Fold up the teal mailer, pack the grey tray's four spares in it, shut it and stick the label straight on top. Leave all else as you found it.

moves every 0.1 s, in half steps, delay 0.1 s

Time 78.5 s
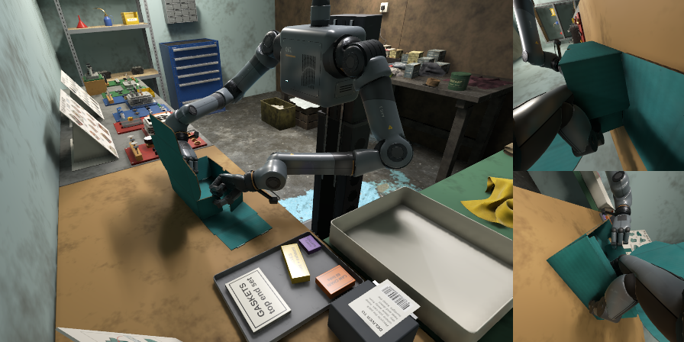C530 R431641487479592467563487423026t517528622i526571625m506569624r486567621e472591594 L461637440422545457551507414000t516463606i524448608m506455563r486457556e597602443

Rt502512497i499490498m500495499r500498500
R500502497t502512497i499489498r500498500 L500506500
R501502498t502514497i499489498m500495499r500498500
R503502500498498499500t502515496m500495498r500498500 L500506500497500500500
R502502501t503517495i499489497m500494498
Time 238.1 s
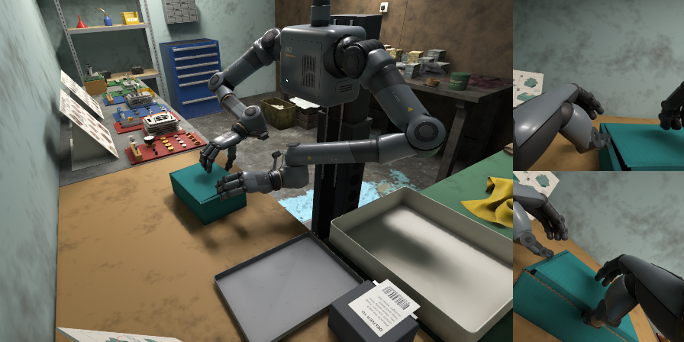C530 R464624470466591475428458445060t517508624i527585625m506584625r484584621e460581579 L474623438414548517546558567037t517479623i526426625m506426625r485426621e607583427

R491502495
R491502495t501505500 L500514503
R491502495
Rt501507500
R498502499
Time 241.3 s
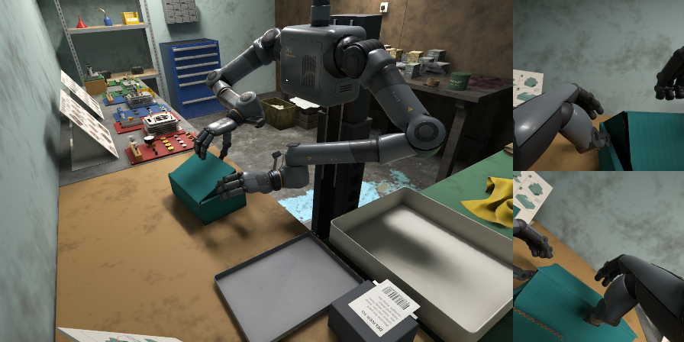C530 R462610469466590474428457445057t518511624i527585625m506584625r484584621e458577579 L474623438414548517546558567037t516480623i526426625m506426625r485426621e608583427

R498500499t499499500 L500488500491516511500
R511500509 L500494503486524517500t500506500
R535500527501500498500 L500498503483528520500t501502500e501516514
R552502540505500494500 L499500504483528520500t502499500
R556506546510500488500e507508514 L498500506484528518500t502496500
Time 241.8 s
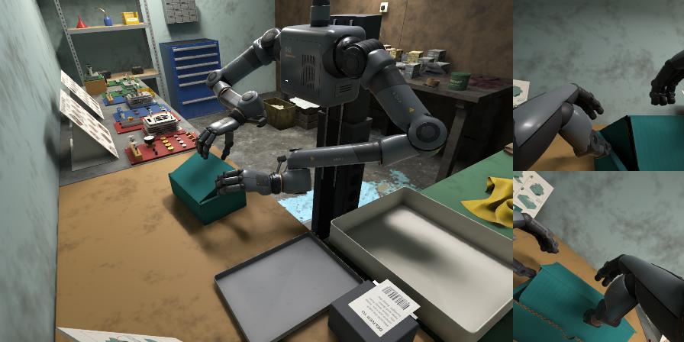C530 R463611470467591474428458445059t517509624i527585625m506584625r484584621e459578580 L474620438413542525549566557049t512492624i526426625m506426625r485426621e609584429

R553508543516500482500e505506510 L494500510486526517500t503498500m500501500
R553506543517500480500e508510507 L487502518488520514500t503494500
R544506535514500483500e507510504 L485504527492512509500t503490500i500504500m500504500r500504500
R521502518 L482506532t502496500i500503500m500501500
R505500504 L482506530t502490499i499508499m500504499r501507500
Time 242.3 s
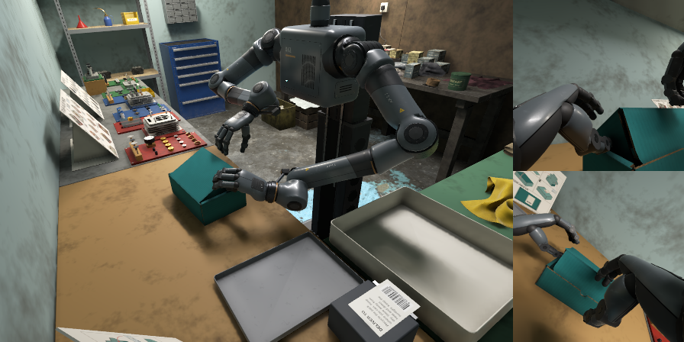C530 R479612482479597484424474441059t517509624i527585625m506584625r484584621e461580583 L473620442415534540549580536043t516486624i526426625m506427625r485426621e601582424

R500500500 L483506525t502480496i499513497m500507498
L487504521t501485498i499509498m500506499r501506500
L490500515t500495500i500504500m500504500r501506500
L492500512t500500501i500504500m500504500r500504499
L492500512t500498500i500505499m500505500r500504499
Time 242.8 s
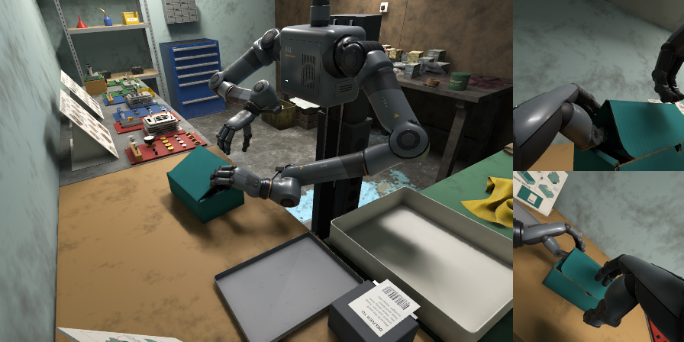C530 R480612484481597486423477440059t517509624i527585625m506584625r484584621e461581583 L468621449415533540548580535018t517470622i525437623m506434624r486434622e599587427

L494500510t500498500
L493500508t501496499i500504499m500504500
L495502506t501495499i500504500
L496502505t501493499i500504500
Lt501492498i500505499m500504499
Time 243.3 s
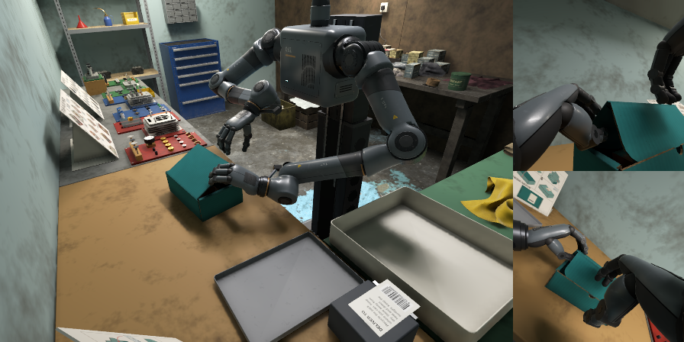C530 R480612484481597486423477440059t517509624i527585625m506584625r484584621e461581583 L467620451415533540548581535015t517470622i525440624m506438624r486437621e598588428

Lt501491498i500506499m500505499r500502499
Lt501491497i499507498m500506498
Lt501491498i499507498
Lt501490497i499507497m500506498
Lr500501500
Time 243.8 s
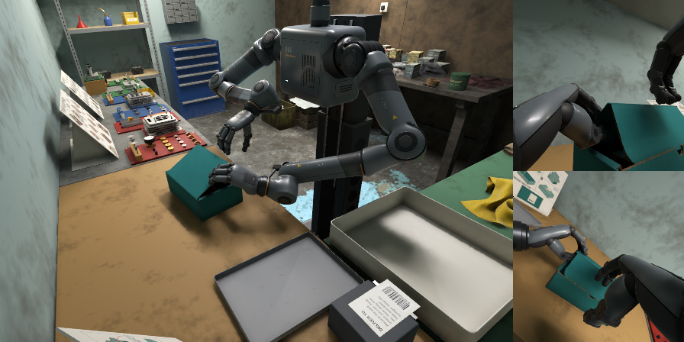C530 R480612484481597486423477440059t517509624i527585625m506584625r484584621e461581583 L467620451415533540548581535007t517466622i524443624m506441624r486438620e598589428

Lt501490497i499508498m500506499
Lt500489496i499508498m500506498
R502500501 Lt500488496i499508498m500506498
Lt501487496i499508497m500507498r500501500
Lt501486495i499509497
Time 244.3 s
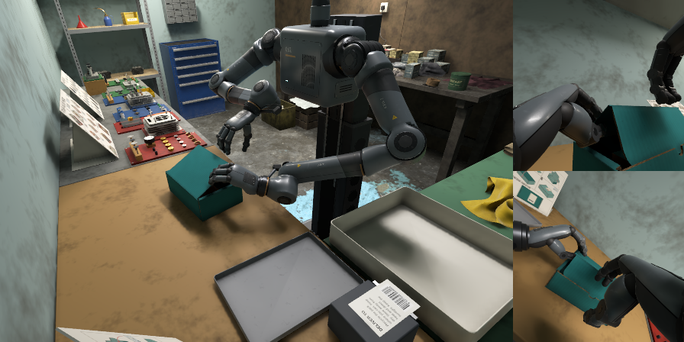C530 R480612484481597486423477440059t517509624i527585625m506584625r484584621e461581583 L466620451415533540548581535002t517463621i524446623m506443624r486439620e598589428

Lt501484494i499510496m500508497
Lt501483494i499511496m500509497r500501500
Lt502482493i499512495m500509496e508514518
L502504501501502498500t502481492r500502500e518534540
Lt502479492i499512495m500510496e519542551
Lt502478491e517540554
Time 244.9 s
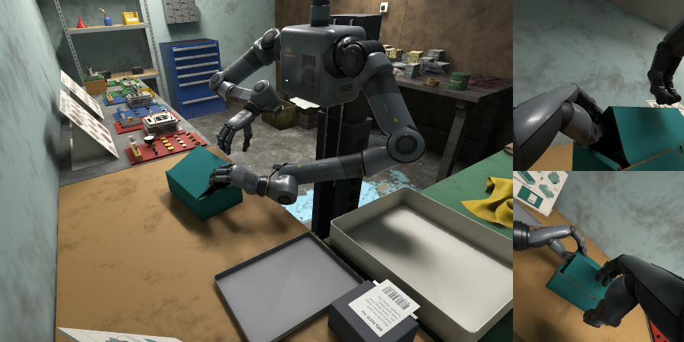C530 R481612484481597486423477440059t517509624i527585625m506584625r484584621e461581583 L467620452415533541548580535001t517463622i524448624m506444624r486441620e600592432

Le512536553
L500504500t503475489i499515494m500512495r500503499e506534551
Le505530549
Le502528547
Le499526547
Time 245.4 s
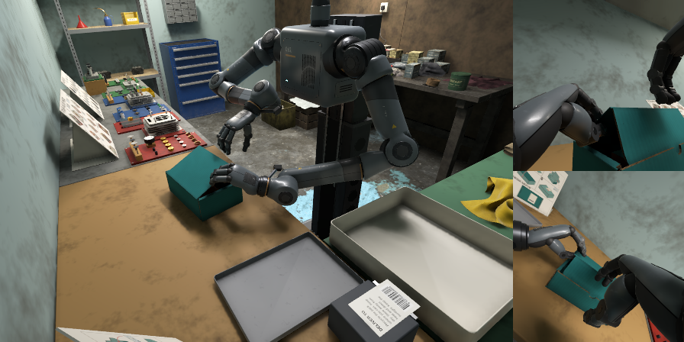C530 R481612484481597486423477440059t517509624i527585625m506584625r484584621e461581583 L467620452415533541548581535000t516463622i524448624m506445625r486441620e603601445

Le498522546
Le496518539
hold
hold
hold
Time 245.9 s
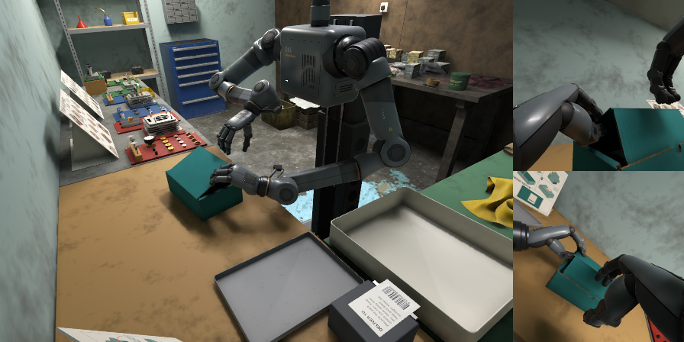C530 R481612484481597486423477440059t517509624i527585625m506584625r484584621e461581583 L467620451415533541548581535000t516463622i524449624m506445625r486442620e602607455

R519520511496500502500r500499500
R540538524493498505500t500506500i500497500m500498500r500497500 L498502499503500497500
R550546530493496508500t500503500i500496500m500497500e518522516 L494494498508500488500
R546542529493496508500t500509499i500495499e516518512 L491484495514500481500t504474488m500512493
R527526518t500500499i500499500 L488478490518500479500
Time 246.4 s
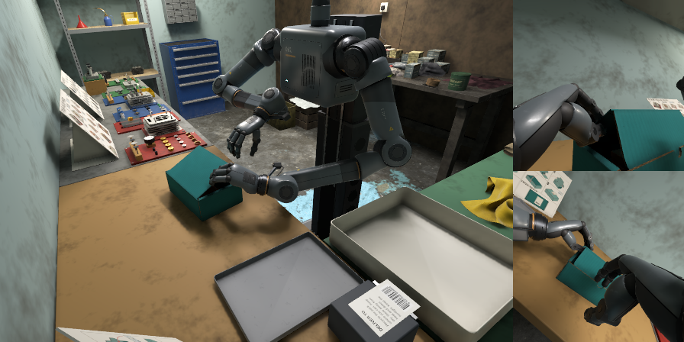C530 R489620489477596481425471440053t517513624i527582625m506582625r484582621e464584586 L466619451417536542552577538000t516464623i524449624m506445625r486442620e602606455

R509510505t500499500 L488478490520500477500
Ri500501500 L486480488518498476500
L486482488517498478500
L485484487517500478500
L485484487520500477500
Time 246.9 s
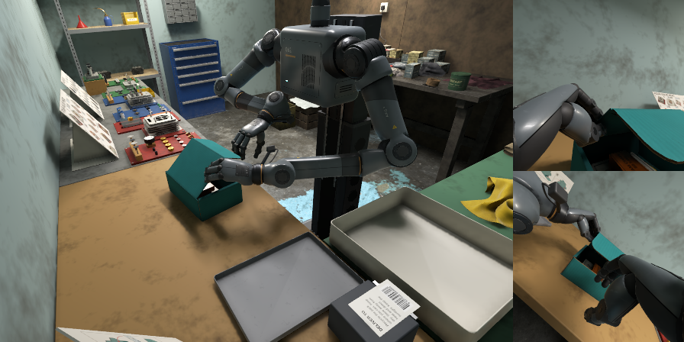C530 R491622490477595480426469440052t517513624i527581624m506582625r484582621e465586587 L463613449425545549566557549000t516464622i524449624m506445624r486442620e603603448

L483484486520500477500
L482484484517500478500
L482486484517500478500
L482488484517498478500t505473488i499513494m500512494r500501500
L482488484518498476500
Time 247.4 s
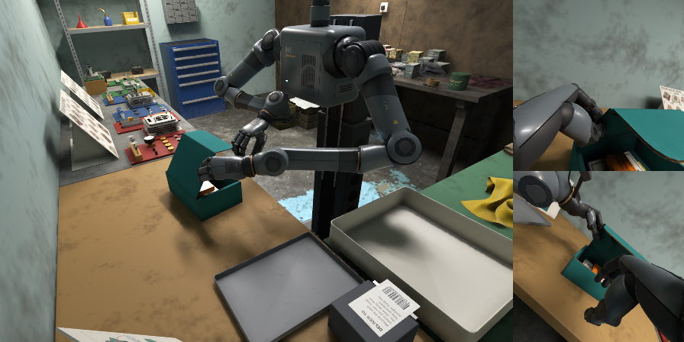C530 R491622490477595480426469440052t517513624i527581624m506582625r484582621e465586587 L459609445435551557576533557000t516464623i524449624m506445624r486442620e598596435

L482490484520500477500
L479490484518500479500
L479492484517500478500
L479494484517500478500
L482494484517500480500e467446458
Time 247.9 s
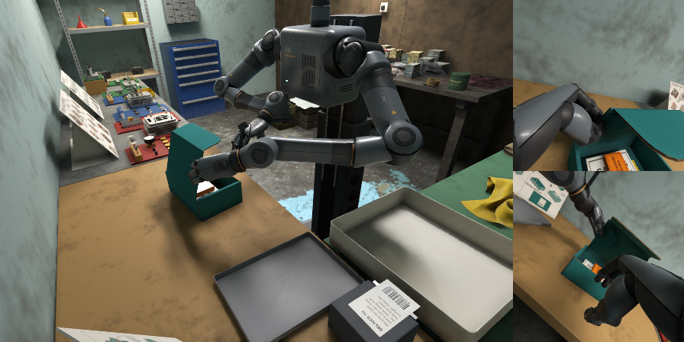C530 R491622490477595480426469440052t517513624i527581624m506582625r484582621e465586587 L454607442446553566580506560000t517464623i524449624m506445624r486442620e591585423

L488496490512500486500e480462474
hold
hold
hold
hold
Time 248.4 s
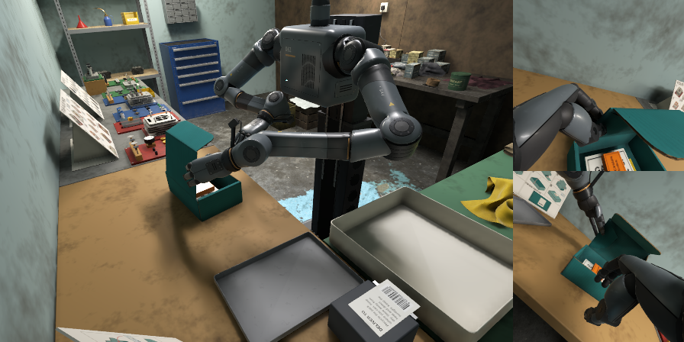C530 R491622490477595480426470440052t517513624i527581624m506582625r484582621e465586587 L452606440451552569580495560000t517464623i524449624m506445624r486442620e586578417

hold
R468494475494506498500
R438488449487510494500
R428488440485510493500e486486485
R429488438487510494500e484486478
R432492435490508496500e489490470
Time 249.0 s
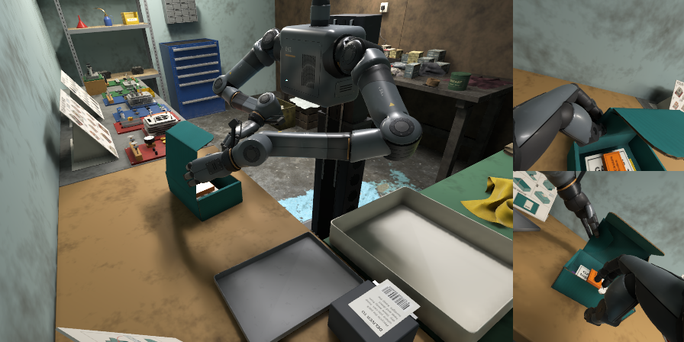C530 R483620483479595476422469446052t517513624i527581624m506582625r484581621e463584585 L452606440450552569580496560000t517464623i524449624m506445624r486442620e586578417

R437498432493504496500e490492462
R440502429496502499500e491492455
R441506428e495494451
R453522430e501500448
R469540436e508506448
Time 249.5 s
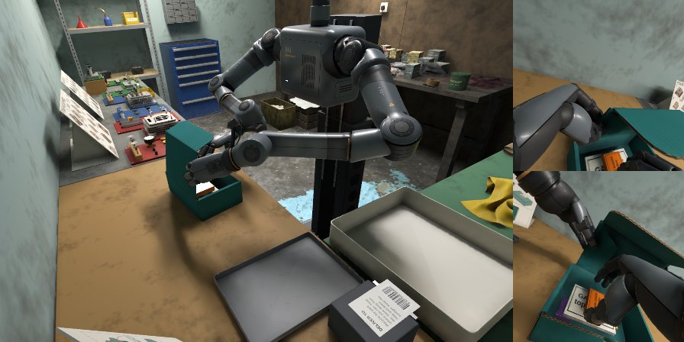C530 R463620462480594471419468452052t517513624i527581624m506582625r484581621e461582574 L452606440450552569580496560000t517464623i524449624m506445624r486442620e586578417

R489556451e517516456 Lm500513493
R506562466e520522467
R513554479e520520477
R512540489
R507522495
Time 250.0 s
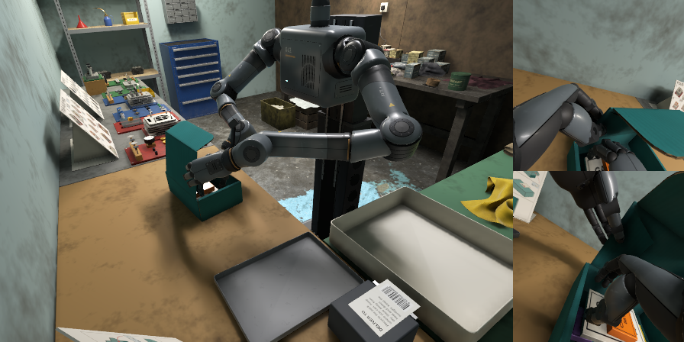C530 R461633450480594471419468452052t517513624i527581624m506582625r484581621e465585563 L452606440450552569580496560000t517464623i524449624m506445624r486442620e586578417

hold
hold
hold
R501502498
R504506495
R504508495
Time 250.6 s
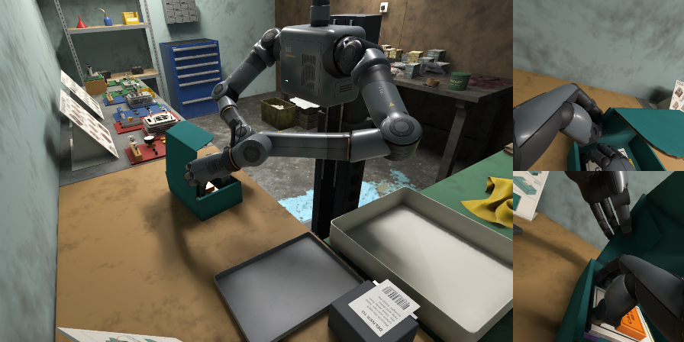C530 R461636449480594471419468452052t517513624i527581624m506582625r484581621e466587562 L452606440450552569580496560000t517464623i524449624m506445624r486442620e586578417

R501508498
R500508500
R502508501
R502510501
R500510500
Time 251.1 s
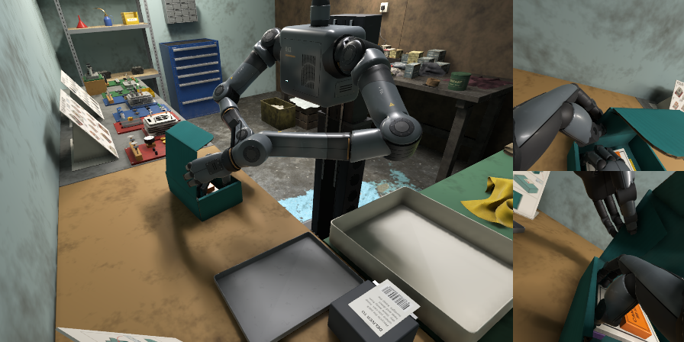C530 R462639448480594471419468452052t517513624i527581624m506582625r484581621e467588561 L452606440450552569580496560000t517464623i524449624m506445624r486442620e586578417

R500500500
Rt500499500
R497500500
hold
Rt500499500
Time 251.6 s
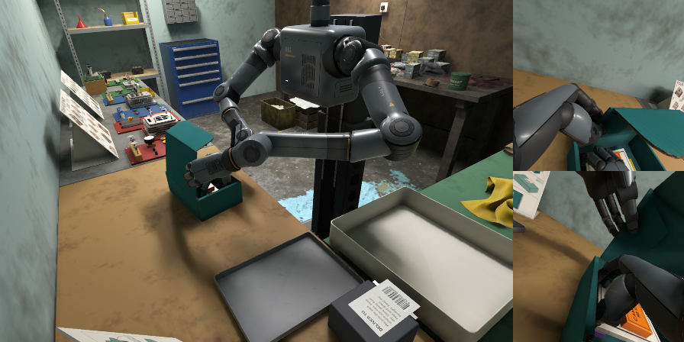C530 R462639448480594471419468452052t517513624i527581624m506582625r484581621e467588562 L452606440450552569580496560000t517464623i524449624m506445624r486442620e586578417

R500500500
hold
R497502503
R496502505
R493504508
R492504509
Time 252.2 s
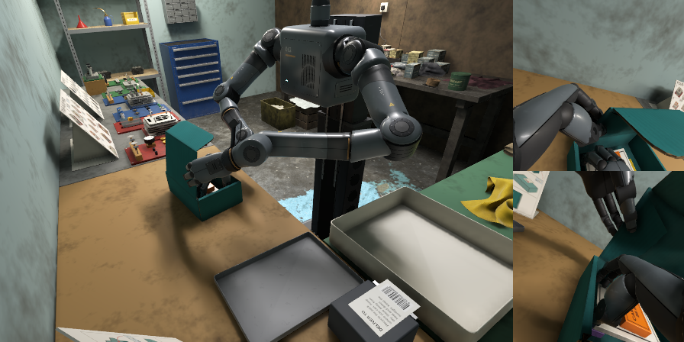C530 R462639449480594471419468452052t517513624i527581624m506582625r484581621e467588562 L452606440450552569580496560000t517464623i524449624m506445624r486442620e586578417

R491504511 Lt505474488i499512494m500514492r499500500
R491504511
R491504511t497499499
R492504509
R495504506t497498500
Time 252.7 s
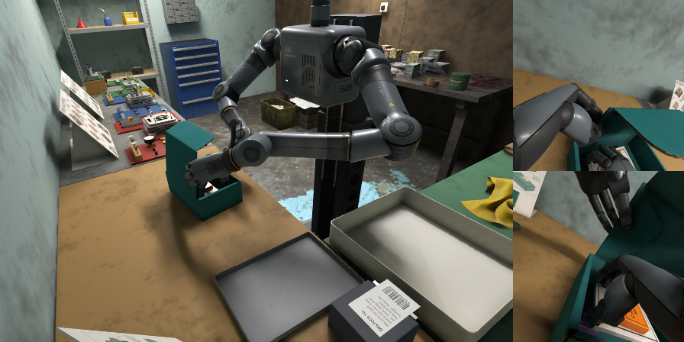C530 R460639451480594471419468452052t518513623i527581624m506582625r484581621e466588564 L452606440450552569580496560000t517464622i524449624m506445624r486442620e586578417

Rt497498500
hold
hold
R502496494493504502500
R506490487485508503500
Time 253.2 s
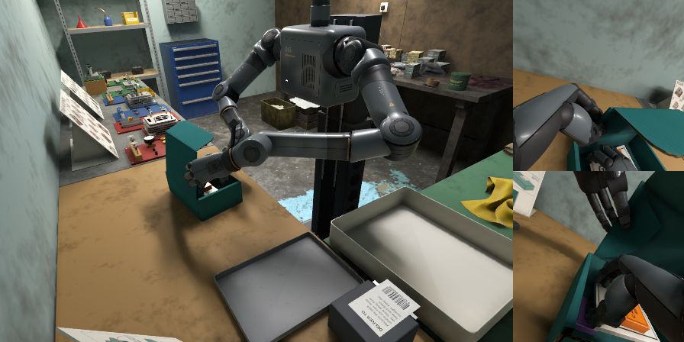C530 R459639452480593470418467452053t516512623i527581624m506582625r484581621e466588565 L452606440450552569580496560000t517464622i524449624m506445624r486442620e586578417

R510490482475510505500t500500501
R509496484472512505500t502501500
R506500490482508503500t502501500
hold
hold
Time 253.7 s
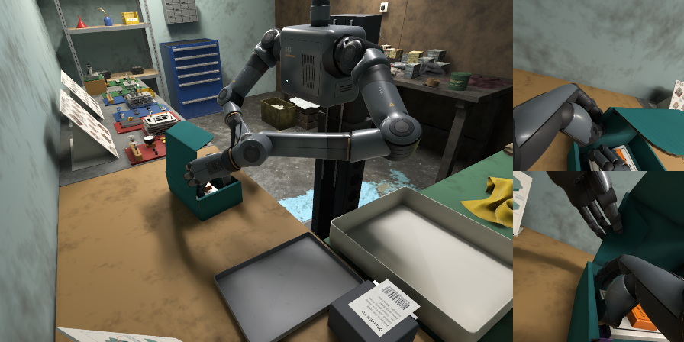C530 R461637447475586456416458466052t517512623i527581624m506582625r484581621e471592564 L452606440450552569580496560000t517464622i524449624m506445624r486442620e586578417

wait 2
R500504500
R500508500
R502510501
R502510501
R500500500
